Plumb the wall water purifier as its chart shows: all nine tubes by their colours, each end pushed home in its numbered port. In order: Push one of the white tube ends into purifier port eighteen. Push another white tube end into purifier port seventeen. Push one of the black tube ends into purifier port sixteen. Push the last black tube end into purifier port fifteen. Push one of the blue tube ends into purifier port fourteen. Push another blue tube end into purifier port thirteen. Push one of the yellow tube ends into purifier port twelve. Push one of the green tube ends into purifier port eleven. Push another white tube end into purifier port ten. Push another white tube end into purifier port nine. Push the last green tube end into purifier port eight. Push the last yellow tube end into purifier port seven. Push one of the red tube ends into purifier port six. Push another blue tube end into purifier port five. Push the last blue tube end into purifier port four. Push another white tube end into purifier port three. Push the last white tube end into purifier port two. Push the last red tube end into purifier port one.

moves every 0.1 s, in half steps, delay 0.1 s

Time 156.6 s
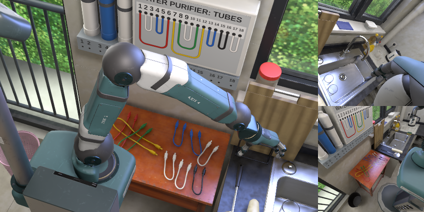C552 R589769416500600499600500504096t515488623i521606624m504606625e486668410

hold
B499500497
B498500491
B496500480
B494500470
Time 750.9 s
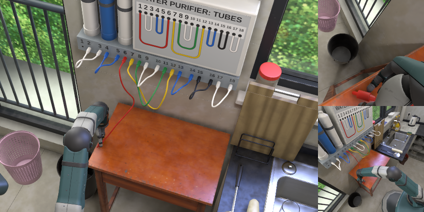C552 R450908518505586450495551586013t515527624i515567626m506544574e442800447

Rt500504500i501494500
Rt500504500i501494500
Rt500504500i501494500
Rt501504499i501495499
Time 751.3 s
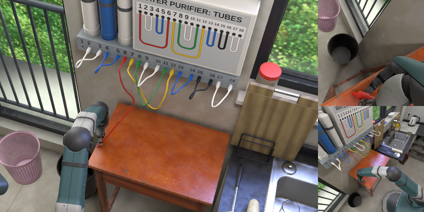C552 R450908519505586450495551586004t515533625i516560626m506544574e442800447

Rt501510497i501489496m500500498
Rt502517494i503483493m500500497
Rt502518493i503483493m500500497
Rt502520493i503482493m500500497
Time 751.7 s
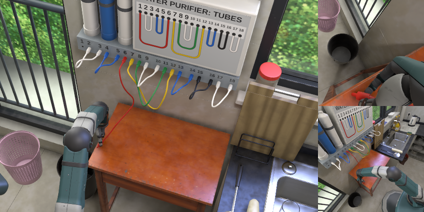C552 R450908519505586450495551586002t515533625i516558626m506544573e442800447

Rm500500497
Rm500500497
R500492500m500500497
R500484500500498500500
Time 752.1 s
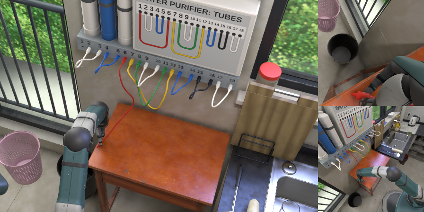C552 R450908519505586450495551586002t515534624i516558626m506544569e442800447

R500478500m500500497
R500476500500498500500
R500474500
R500476500m500500497
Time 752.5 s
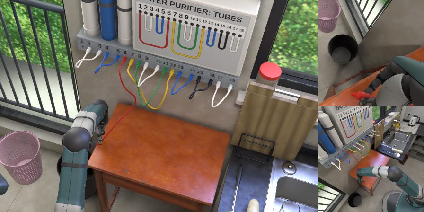C552 R450904519506586450495550586002t515534624i516558626m506544566e442799445

hold
R500496500
hold
hold
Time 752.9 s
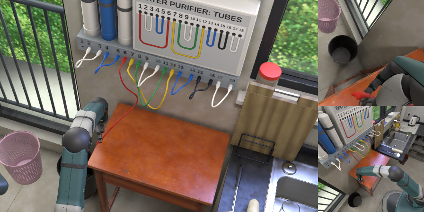C552 R450901519506586450494550586002t515534624i516558626m506544563e442797444

Rt503524490i505476489m500501500
R499500502503498500500t503526489i505475488
R496498502506498499500i505474488
R493496502507502500500
R492496504510506500500
R488496506513506500500
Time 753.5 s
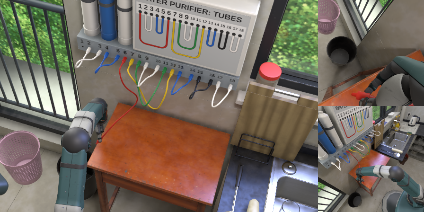C552 R449901519507588453494548588002t515535624i516558626m506545563e441796443

R482494511519508502500
R476492512524512501500
R471490515532516504500
R467490517536516505500
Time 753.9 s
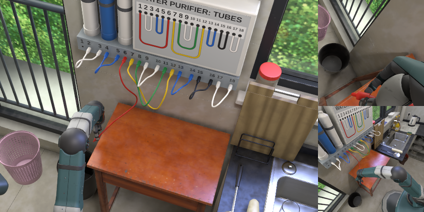C552 R445900522504593464500536593002t515535624i516558626m506545563e440793440

R461488521543518510500
R455484523549518512500
R451480525554518515500
R447476527557516521500
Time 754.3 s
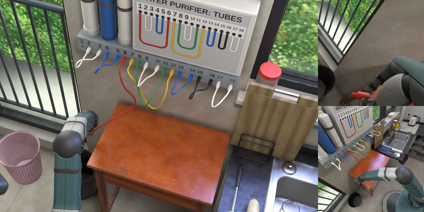C552 R436897528494600497512504599002t515535624i516558626m506545563e436787433

R443470529559514525500
R440464530562512527500
R439458531563508530500
R436452532564502531500
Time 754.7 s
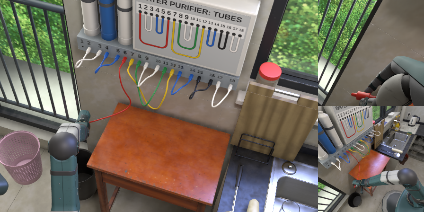C552 R426891535482592534523470593002t515535624i516558626m506545563e433786432

R436444532564498528500
R436434532564494528500
R437426533563492526500
R440420532563490520500
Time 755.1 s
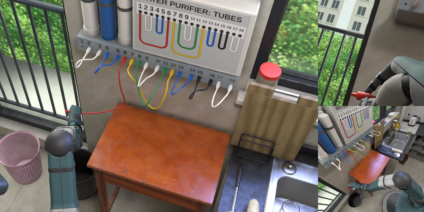C552 R413879543466564569531439572002t515535624i516558626m506545563e429791437

R444414531561490516500
R449410531560492510500
R457408530558496504500
R465408529554500498500
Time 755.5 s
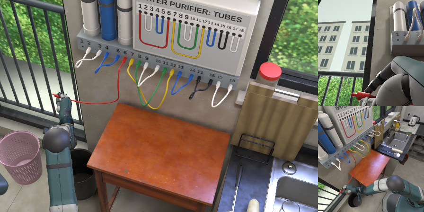C552 R402860550456526586535417544002t515535624i516558626m506545563e425798444

R476408525550506493500
R486412522548512486500
R497420520545520481500
R507426518540526477500t505525490
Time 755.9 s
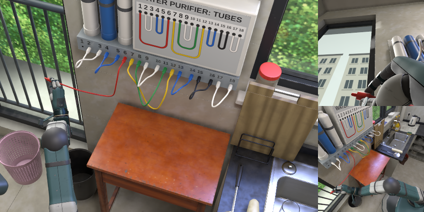C552 R396840555459497591531405511002t515535624i516558626m506545563e422803448

R518436513535534474500
R524444508530540470500
R531452506525546467500
R533460503521550466500
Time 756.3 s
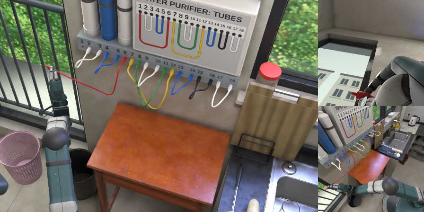C552 R400826558478480595511402482002t516534624i516558626m506545563e423804450

R536466502516554462500
R537474501512556461500
R537478498509558459500
R537482498506558459500t502526489
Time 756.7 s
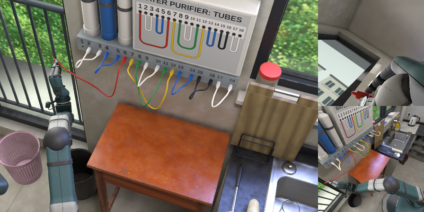C552 R408818558507470595476407473002t517534624i516558626m506545563e424802448

R534484501506556459500
R532486504503556460500
R529486505502552461500
R529486505501548463500
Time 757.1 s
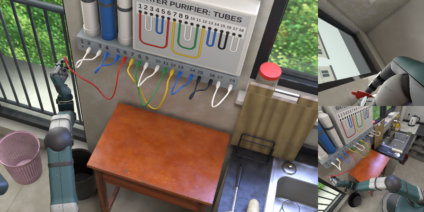C552 R416815558535461585442420487002t517534624i516558626m506545563e426800447

R527488508500544467500
R524490511500540470500t501526490
R523490513499534474500
R522490511500530477500
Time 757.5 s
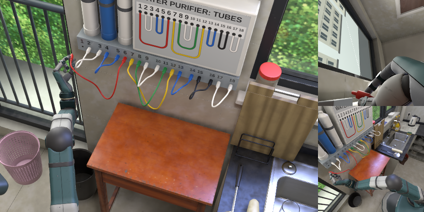C552 R422811559549451572424436509002t517535624i516558626m506545563e427799446

R519490512499524482500
R516492512500518487500
R514494511500514490500
R511494508500510493500
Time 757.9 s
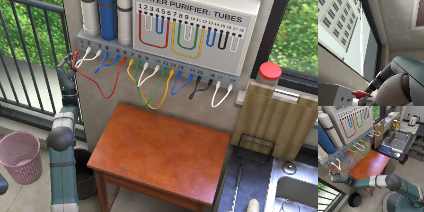C552 R426809561554444563419447523002t517535624i516558626m506545563e428800447

R510494507499506494500
R508496506500504497500
R505498504
Rt500526489
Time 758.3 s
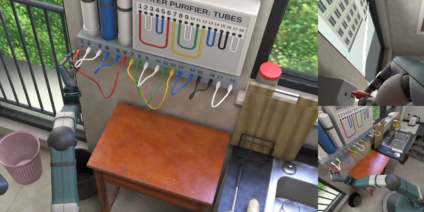C552 R428808562556442559418450528002t517535625i516558626m506545563e429801447

R500498500
hold
hold
hold
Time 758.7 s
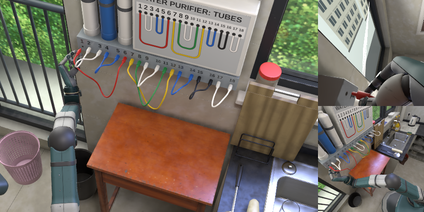C552 R428808563556442559418450528002t516535624i516558626m506545563e429801447

hold
hold
hold
hold
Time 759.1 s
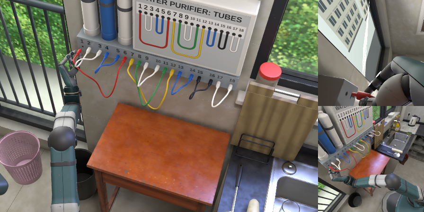C552 R428808563556442559418450528002t515535624i516558626m506545563e429801447

hold
hold
hold
hold
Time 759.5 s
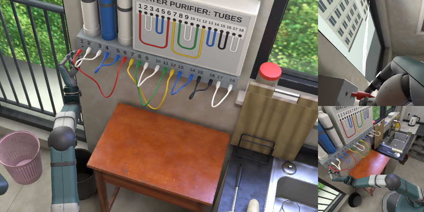C552 R428808563556442559418450528002t515535624i516558626m506545563e429801447

hold
hold
hold
hold
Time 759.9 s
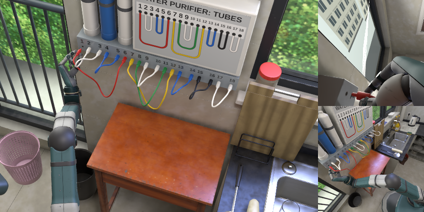C552 R428808563556442559418450528002t515535624i516558626m506545563e429801447

hold
hold
hold
hold
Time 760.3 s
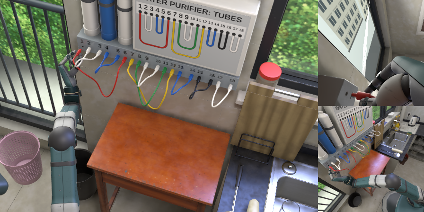C552 R428808563556442559418450528002t515535624i516558626m506545563e429801447

hold
hold
hold
Rt504525489
hold
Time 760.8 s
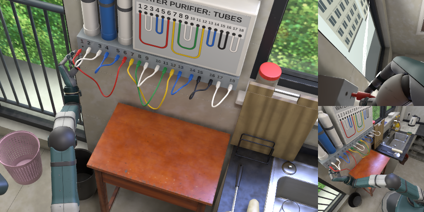C552 R428808563556442559418450528002t514535624i516558626m506545563e429801447

hold
hold
hold
hold
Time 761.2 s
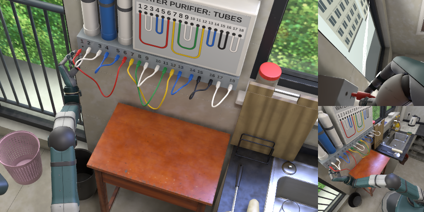C552 R428808563556442559418450528002t515535624i516558626m506545563e429801447

hold
hold
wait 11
R502500501
R502500504503498502500
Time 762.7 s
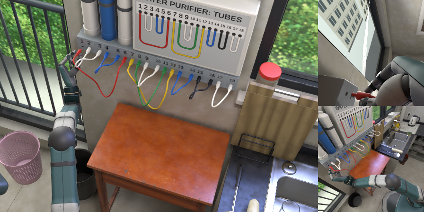C552 R428808563556442559418450528002t515535624i516558626m506545563e429801447

R505498506506496505500
R506498509508498503500
R506500509507502500500
R504500505506502499500
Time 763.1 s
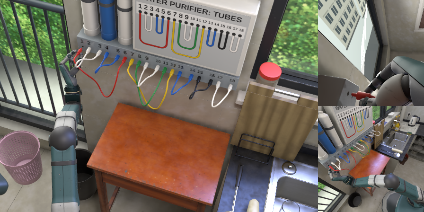C552 R429808564556441558419448525002t515535624i516558626m506545563e429803449

hold
hold
R498498499
hold
hold
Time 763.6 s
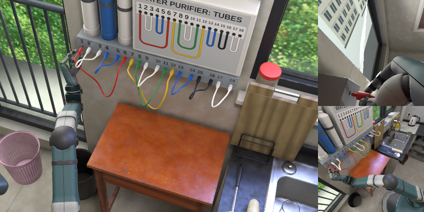C552 R429808564556439556419447524002t515535624i516558626m506545563e429804450

R500498500
hold
hold
hold
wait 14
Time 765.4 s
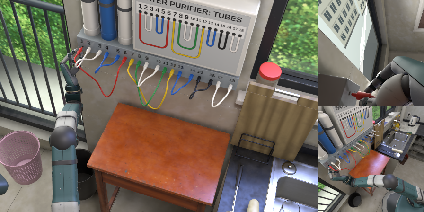C552 R429808565556439556419447524002t515535624i516558626m506545563e429804450

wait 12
Rt504525490
hold
hold
hold
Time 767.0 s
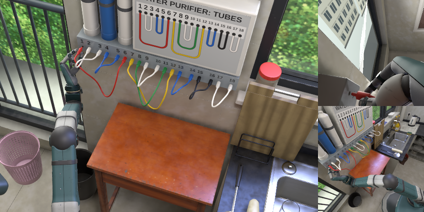C552 R429808565556439556419447524002t516535624i516558626m506545563e429804450

hold
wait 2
R500500500499498502500
R500498500498496503500
R502498501497498500500
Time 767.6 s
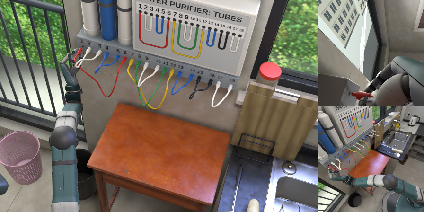C552 R429808565556440557419447524002t516535624i516558626m506545563e429804450

R502498504497502498500
R502500507
R504500511500502500500
R506502512
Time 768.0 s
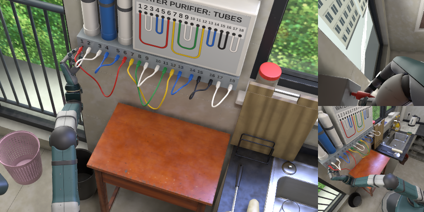C552 R429807566556441558419448525002t516535624i516558626m506545563e429804450

R504502511
R502500507
hold
hold
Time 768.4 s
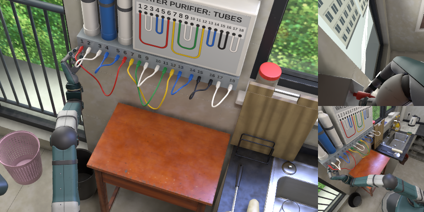C552 R430808567556440557419447525002t515535624i516558626m506545563e429805451

hold
hold
R502502507499496504500t505532485i507468482
R504502511500492507500t505534484i507466481
R506504515
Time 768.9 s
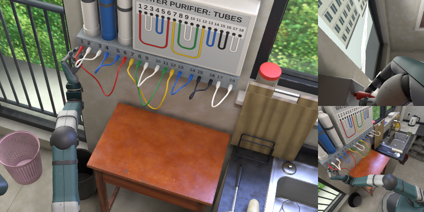C552 R430808567556441558419446524002t515535624i516558625m506545563e430806451

R506506515
R510506517
R511506518497502500500
R512506517
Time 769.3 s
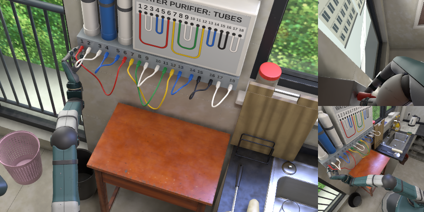C552 R431808569556442559420445522001t513535624i516558625m506545563e430807452

R510506513
hold
hold
R507506500498496503500
R504506491498492506500t506526489i505473487
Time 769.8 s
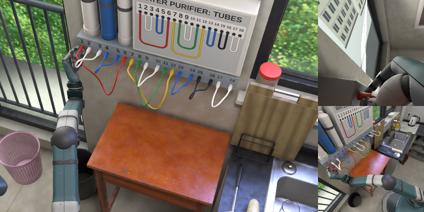C552 R431808569556442559420445522001t513535624i516558625m506545563e430808453

R504506491498494506500t502509497i502490497
Rt499499500i500501500
Rt498496500i499502500
Rt498494500i499503499
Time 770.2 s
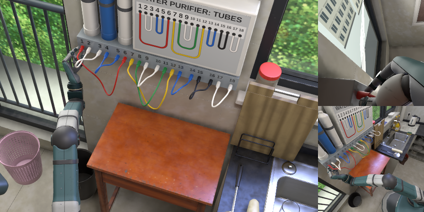C552 R431808568556444561420443520003t516535624i516561626m506545563e430806452

Rt499492500i499505499m500498503
Rt501495500i500504498m500499504
Ri500503499m500499507
R500500497t501499500i500501500m500500504
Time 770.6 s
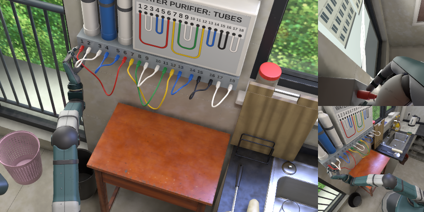C552 R432809568556444561421443520012t514528624i515566625m507544565e430806452

R493506492500496503500
R485516484499492504500t500498500i500500501m500500502
R475526471499492502500
R467532460498496499500t500496500i500503500m500500502
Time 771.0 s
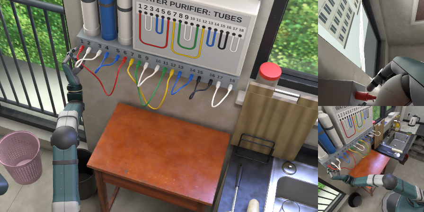C552 R429811566555445563421441518014t515527624i515568626m507544570e429805451

R461536448494496495500m500500502
R459538439488496496500t500495501i500505500m500500502
R459534431484494495500m500500502
R461532433482492497500t500494500i500505500m500500502
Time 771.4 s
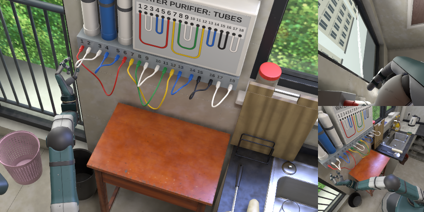C552 R422818557552447567419444518019t515523624i515571626m507543572e427800447

R461532433481490498500
R461532433480490497500t501496500i500503500
R461532433481490495500t501496500i500503500
R462532434481490495500t500495500i500505500
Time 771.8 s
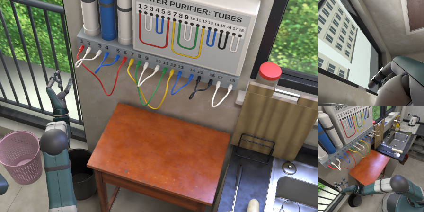C552 R413825543546456577417448520027t515517624i515576626m507543574e424792438

R461532435481490495500
R461530435482490494500t500496500i500505500
R465528441484490495500t500497500
R471526448485492496500t500497500i500503500
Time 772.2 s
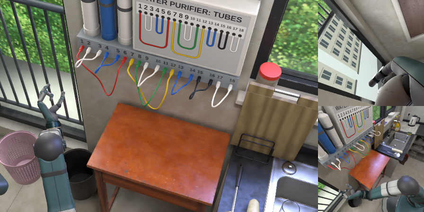C552 R405832530539466585414454521035t515513624i515581626m507543574e422786430

R477520460490494497500
R485512474494496498500
R491506488496498499500
R496502495
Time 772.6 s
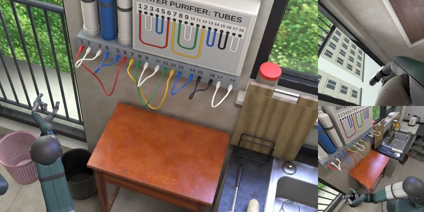C552 R400837522535472590412457521039t515510624i515584626m507543574e421783425

hold
hold
hold
hold
